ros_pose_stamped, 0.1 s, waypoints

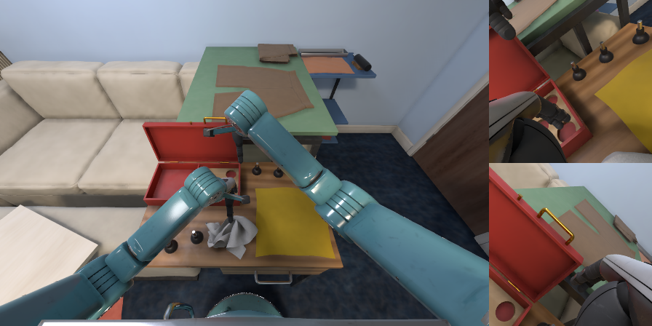R 567 11 940, 0 0 -100, 100 0 0, 96, tips 15 -12 123, 21 106 124, 4 106 125. L 430 40 807, -19 -14 -97, -98 5 18, 96, tips 15 12 123, 21 -106 124, 4 -106 125. Base. Head 0 50. Camera 148 0 1351, 64 0 -77, 0 -100 0
right_pose: {position: {x: 0.5670, y: 0.0112, z: 0.9397}, orientation: {x: 0.707, y: 0.707, z: -0.001, w: 0.000}}
right_gripper: {position: 0.0960}
right_thumb: {thumb_x: 0.0150, thumb_y: -0.0119, thumb_z: 0.1231}
right_index: {index_x: 0.0212, index_y: 0.1056, index_z: 0.1242}
right_middle: {middle_x: 0.0040, middle_y: 0.1062, middle_z: 0.1253}
left_pose: {position: {x: 0.4298, y: 0.0396, z: 0.8069}, orientation: {x: 0.690, y: -0.714, z: -0.016, w: 0.118}}
left_gripper: {position: 0.0960}
left_thumb: {thumb_x: 0.0151, thumb_y: 0.0120, thumb_z: 0.1231}
left_index: {index_x: 0.0212, index_y: -0.1056, index_z: 0.1242}
left_middle: {middle_x: 0.0041, middle_y: -0.1062, middle_z: 0.1253}
base: {forward: 0.0000, left: 0.0000, turn_left: 0.000}
head: {pan: -0.001, tilt: 0.871}

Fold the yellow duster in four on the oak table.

right_pose: {position: {x: 0.5664, y: 0.0106, z: 0.9407}, orientation: {x: 0.707, y: 0.707, z: 0.000, w: 0.000}}
left_pose: {position: {x: 0.4295, y: -0.0253, z: 0.8162}, orientation: {x: 0.660, y: -0.750, z: -0.008, w: 0.048}}
base: {forward: -0.0005, left: -0.0005, turn_left: 0.000}
head: {pan: 0.003, tilt: 0.871}
